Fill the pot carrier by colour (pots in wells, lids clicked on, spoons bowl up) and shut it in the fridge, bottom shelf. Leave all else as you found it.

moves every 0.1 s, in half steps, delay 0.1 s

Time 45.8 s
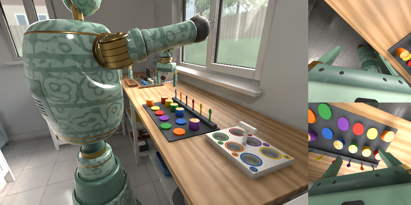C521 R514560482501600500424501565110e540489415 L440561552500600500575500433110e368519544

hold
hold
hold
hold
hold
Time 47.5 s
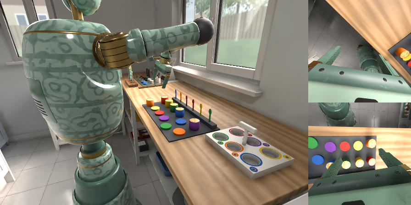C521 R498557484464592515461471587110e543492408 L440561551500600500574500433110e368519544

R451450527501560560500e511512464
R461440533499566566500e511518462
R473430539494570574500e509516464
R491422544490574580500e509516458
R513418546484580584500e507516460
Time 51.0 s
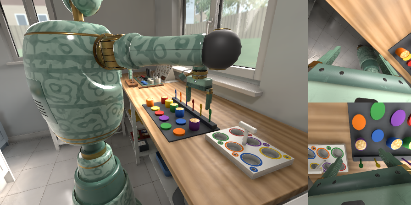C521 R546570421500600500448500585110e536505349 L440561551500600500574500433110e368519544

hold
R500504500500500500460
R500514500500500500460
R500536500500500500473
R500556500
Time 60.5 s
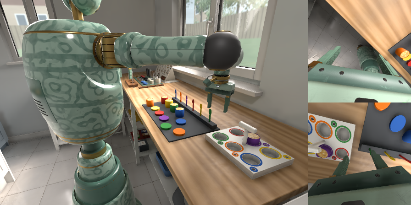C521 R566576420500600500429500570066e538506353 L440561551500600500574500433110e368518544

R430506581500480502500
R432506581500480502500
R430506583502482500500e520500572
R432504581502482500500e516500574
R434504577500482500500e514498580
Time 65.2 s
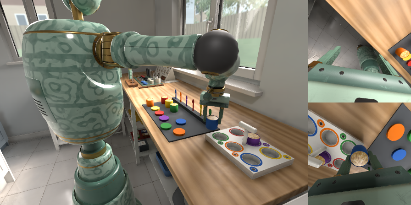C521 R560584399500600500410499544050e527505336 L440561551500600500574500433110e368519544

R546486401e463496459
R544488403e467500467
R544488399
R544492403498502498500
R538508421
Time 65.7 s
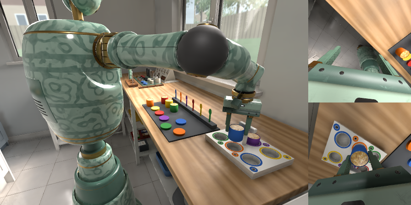C521 R573581372499600500410499544050e518504328 L440561551500600500574500433110e368519544

R527528443
R515536468
R504532488
R500518498
hold
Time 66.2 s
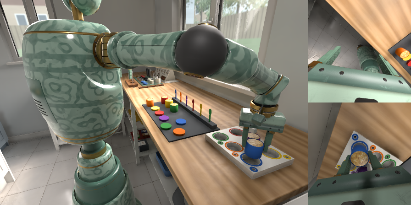C521 R578588361500600500411500545050e519505328 L440561551500600500574500433110e368519544

hold
hold
R500508500
R498518500
R498522502
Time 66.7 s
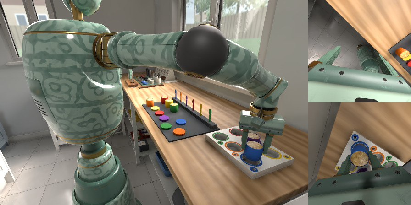C521 R578590361500600500411500545050e520505329 L440561551500600500574500433110e368519544

R500522502
R500522500
R500522500
R500520500
R498518500
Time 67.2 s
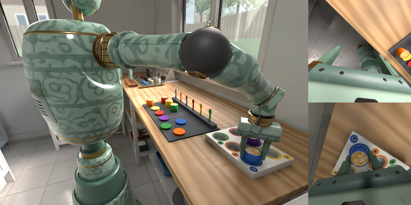C521 R578597362500600500411500545050e522506331 L440561551500600500574500433110e368519544

hold
hold
R500502500500500500510
hold
hold
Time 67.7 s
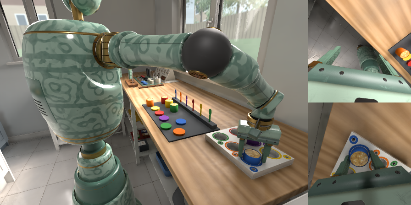C521 R578598362500600500411500545060e523506332 L440561551500600500574500433110e368519544

hold
R498496498
R498484500
R500468500
R500440500e478498480
R498416502e471498475
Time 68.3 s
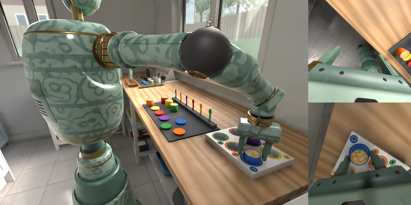C521 R578593362500600500411500545060e520505329 L440561551500600500574500433110e368519544

R492406512
R487410524500498500506
R481436542500494502500
R475464557500492502500
R468490573500488502500
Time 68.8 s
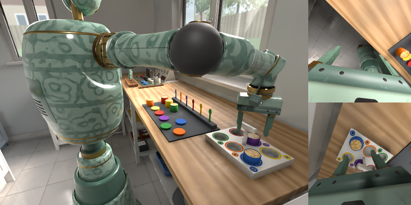C521 R575572368500600500410500543066e517503326 L440561551500600500574500433110e368519544

R462506587500486500500
R458514597500486500500
R456514599500486500500
R458516597502486502500
R458516597502488502500
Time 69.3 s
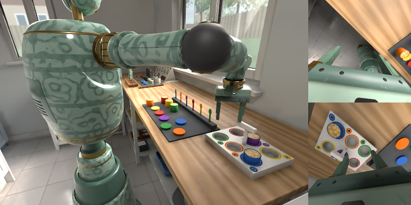C521 R564574393501600499405501531066e526504334 L440561551500600500574500433110e368519544

R458516597500488500500
R458514597500486500500
R458514597502486500500
R456516597502486500500e542512571
R456516595500488500500e540510579
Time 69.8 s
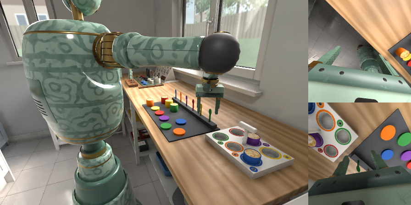C521 R553579419500600500402500519066e537508351 L440561551500600500574500433110e368519544

R458514597500488500500e538508589
R456516597500486502500e532514591
R458514597502486500500e524518591
R458514597502486500500e518518596
R458514595502486500500e512514598
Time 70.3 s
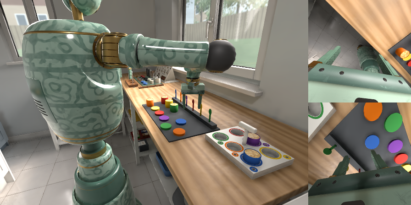C521 R541583445500600500400500507066e545512377 L440561551500600500574500433110e368518544

R458516595502488500500
R458514597502488500500
R458514593500488500500
R462512585500488500500
R473510563502490500500
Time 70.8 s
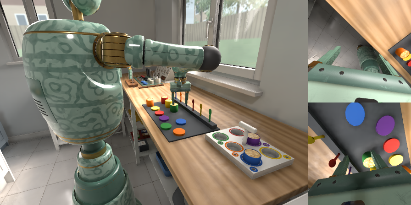C521 R529587471500600499400500495066e544516404 L440561551500600500574500433110e368519544

R483506538502494500500
R492502516
hold
hold
hold
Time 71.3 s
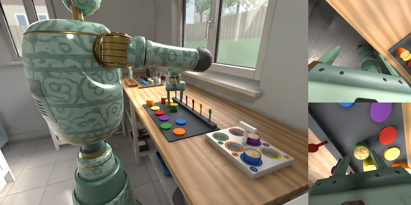C521 R526589478500600500400500491066e543517409 L440561551500600500574500433110e368519544

hold
R496508498
R490518498
R492528500
R496530500
R498524498
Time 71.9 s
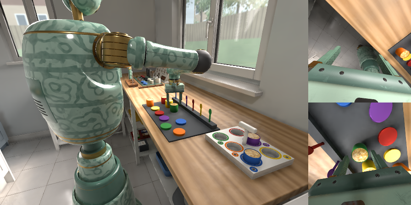C521 R525593478500600500400500491066e542520409 L440561551500600500574500433110e368519544

R500516498
R500508500
hold
hold
R500498498500500500481
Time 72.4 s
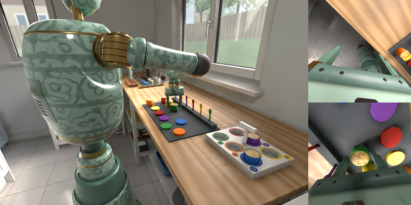C521 R525596478500600500400500491066e541522410 L440561551500600500574500433110e368519544

hold
hold
hold
hold
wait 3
R500486500
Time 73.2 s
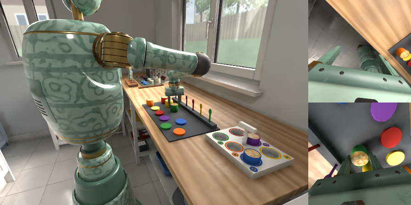C521 R525596478500600500400500491049e542522409 L440561551500600500574500433110e368519544

R500472496
R506456484
R517450466
R529464441
R540482419
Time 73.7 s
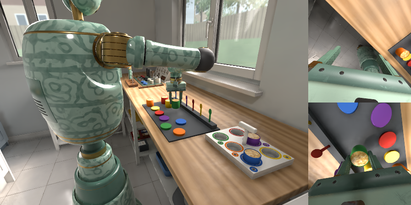C521 R529587471500600500400500491049e545516401 L440561552500600500574500433110e368519544

R544492409
R544496407500498500500
R546496405
R546496405
R546494405
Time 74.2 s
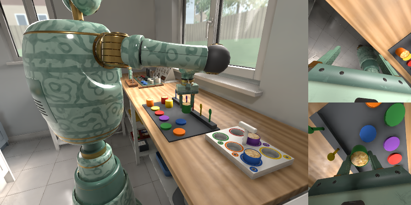C521 R541585446500600501400500490049e545513374 L440561551500600500574500433110e368519544

R546494407
R546494407
R546496407
R544496407
R544494407500498498500
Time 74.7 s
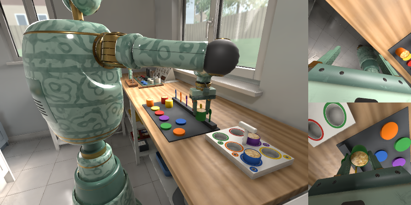C521 R553584423500600501400500490049e539510356 L440561551500600500574500433110e368519544

R546494407
R544496411
R538502421
R529508439
R519518462
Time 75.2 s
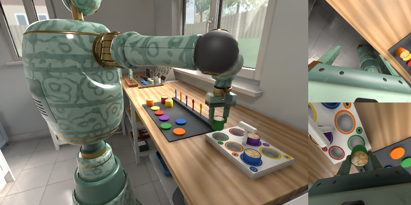C521 R565585399500600501401500489049e530506339 L440561551500600500574500433110e368519544

R508524484
R502516496
hold
hold
R498508502
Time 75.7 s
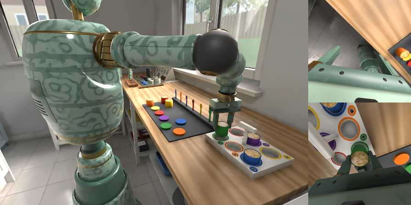C521 R566588397500600501401500489049e530506339 L440561551500600500574500433110e368519544

R498516502
R498520502
R498522500
R498522498
R500520500
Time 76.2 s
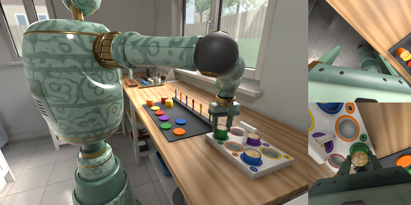C521 R566593397500600501401500489049e531507341 L440561551500600500574500433110e368519544

R500518500
R500516500
R500510500
hold
hold
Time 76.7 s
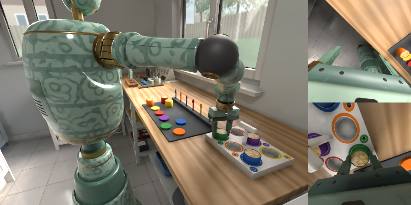C521 R566598398500600501401500489049e532508342 L440561551500600500574500433110e368519544

R498500498500500500511
hold
hold
R500498500
R500490500
R500478500
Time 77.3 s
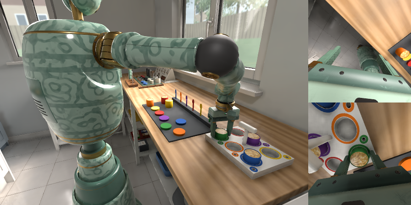C521 R566597397500600501401500489060e532508342 L440561551500600500574500433110e368519544

R498454502
R496426508
R490420518
R483434534
R481454542500496502506
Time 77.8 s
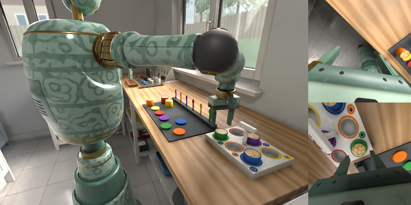C521 R564582400500600501401500489060e530506339 L440561551500600500574500433110e368519544

R481474540500490502500
R475488549500484500500
R466496571500480500500
R458500589498478500500e541510563
R454502599500478500500
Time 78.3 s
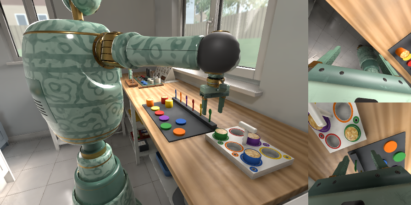C521 R558577413500600501402500479066e534507345 L440561551500600500574500433110e368519544

R456500599500480500500
R452502597500480500500
R454502597500480500500
R454502597502480500500
R454500597502480502500
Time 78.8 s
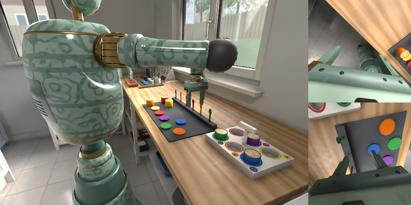C521 R545577442500600499409500458066e545511372 L440561551500600500574500433110e368519544

R452500599500480500500
R454502599500480500500
R454502597502480500500
R454500597502480500500
R454500595502480500500
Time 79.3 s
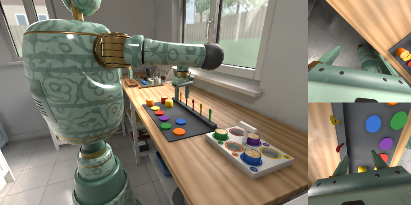C521 R532578469500600500419500442066e545514400 L440561551500600500574500433110e368519544

R456502593502480500500
R458502591502480500500
R464502575502482500500
R475502553502484500500
R483512536502488500500
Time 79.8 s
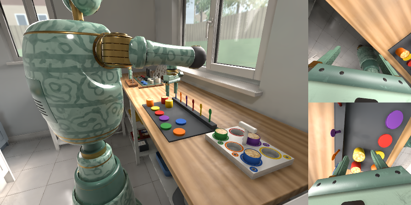C521 R521578490500600500429500429066e539515420 L440561552500600500574500433110e368519544

R487528532
R489538526
R494536514
R498526502500500498500
R500512498
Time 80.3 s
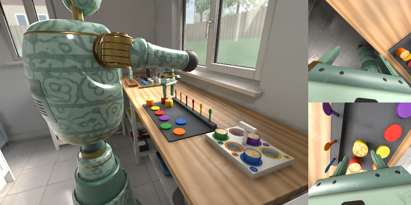C521 R518586498500600500433500425066e534521428 L440561552500600500574500433110e368519544

hold
R500498500
hold
R500504498
R498518492
R498530490
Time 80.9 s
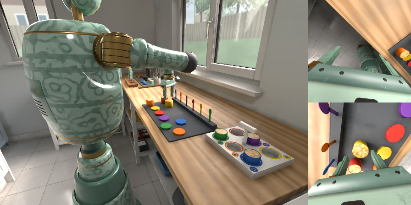C521 R518588498500600500433500425066e534522427 L440561551500600500574500433110e368519544

R500536494
R500532496
R500524498
R498514500
hold
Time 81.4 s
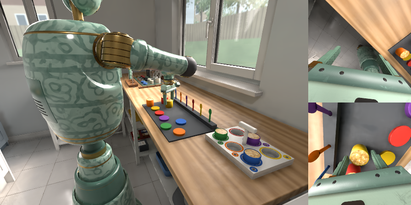C521 R518596497500600500433500425066e533527427 L440561551500600500574500433110e368519544

hold
R500498498500502500481
hold
hold
hold
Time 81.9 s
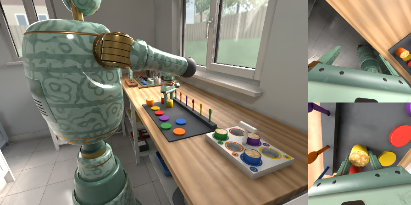C521 R518597497500600500433500426050e533527427 L440561551500600500574500433110e368519544

hold
R500498500500500500497
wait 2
R498484500
R498466498
R500436498
R502414494
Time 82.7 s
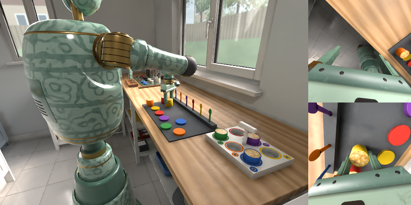C521 R518593497500600500433500426049e533525426 L440561552500600500574500433110e368519544

R512406478
R527414455500498502500
R541440431
R552466415
R556484409
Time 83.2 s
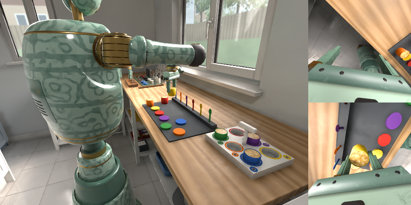C521 R525572486500600500433500426049e542512412 L440561551500600500574500433110e368519544

R558490407
R558494405
R558494405500498500500
R558494405
R556494407
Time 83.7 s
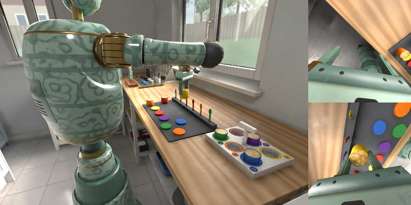C521 R539570464500600501434500425049e546511390 L440561552500600500574500433110e368519544

R556492407
R556492407498500498500
R558492405
R558494407
R558494407500498500500
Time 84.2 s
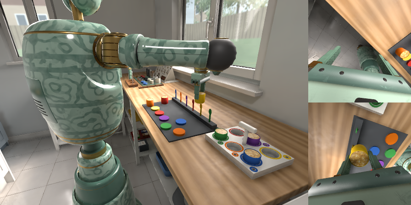C521 R556568436500600500434500425049e542509362 L440561551500600500574500433110e368519544

R556492409
R556492409
R556492409
R558492407
R558492407
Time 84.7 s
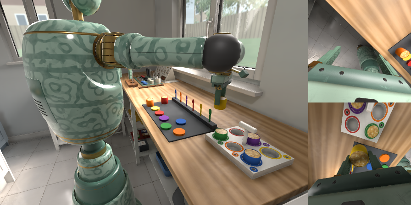C521 R572566412499600501435500424049e535507347 L440561551500600500574500433110e368519544

R556492409
R556492409498498498500
R556492409
R556494407
R556500409
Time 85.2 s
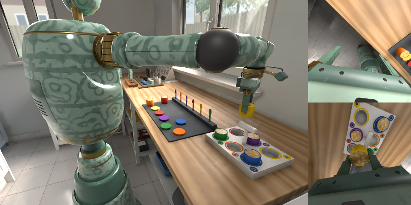C521 R588565387499600500435500424049e531505341 L440561551500600500574500433110e368519544

R552510415500500498500
R541536435
R529566455
R516584478
R506588492
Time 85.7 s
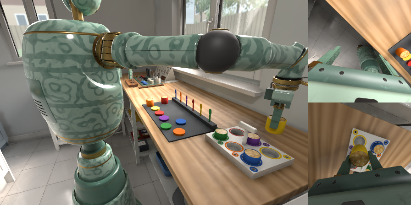C521 R599575369499600501435500424049e533507344 L440561551500600500574500433110e368519544

R500570500
R498544502
R498520502
hold
hold
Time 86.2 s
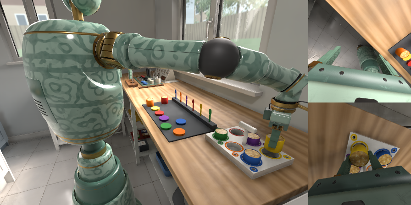C521 R600588369500600500435500424049e534510346 L440561551500600500574500433110e368519544

hold
R498508502
R498518502
R498522502
R498522500
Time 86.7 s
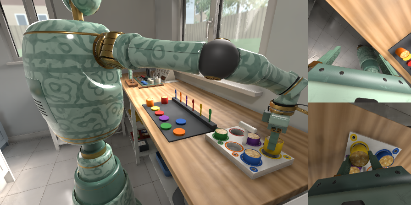C521 R599592369499600500435500424049e535511347 L440561551500600500574500433110e368519544

R500522500
R500520500
R500518500
R498516500
R498510500
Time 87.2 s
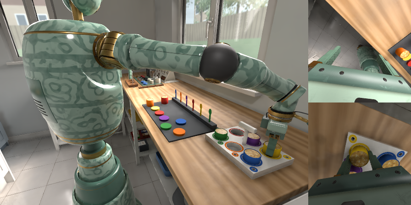C521 R599597370499600500435500424049e536513349 L440561551500600500574500433110e368519544

R500502498
hold
hold
R498498500500500500510
hold
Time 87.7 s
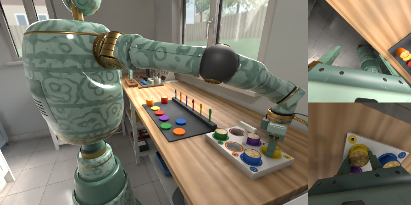C521 R599598369499600500435500424049e536514349 L440561551500600500574500433110e368519544

hold
hold
R500496500
R500486500
R500468500
R498440500
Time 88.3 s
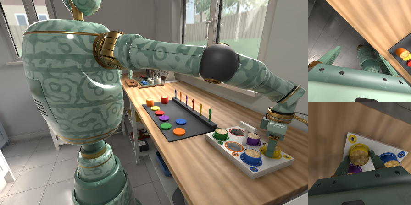C521 R599597369499600500435500424059e536513349 L440561551500600500574500433110e368519544

R496418502
R492406512
R483408526500500500507
R471432549500502500500
R458458571500504502500
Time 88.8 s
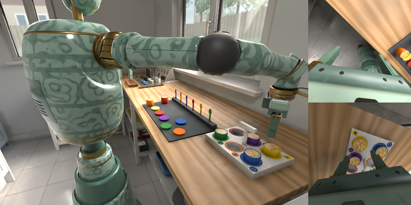C521 R597574373501600500435501424066e532506342 L440561551500600500574500433110e368519544

R450482587500506502500
R446500595500506502500
R444508595502506502500
R446508595502506502500
R446508593500506502500
